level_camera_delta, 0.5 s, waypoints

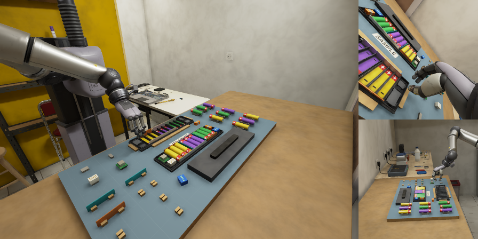R -149 273 470, 5 100 -5, 69 -7 -72, 13, tips 13 26 105, 20 52 105, 5 52 105, -8 34 55. Base. Camera 350, -2 44 90, 100 4 0

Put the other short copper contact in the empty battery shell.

R494504287500495499501t500499500i500501500m500500500r500500500 B500500500
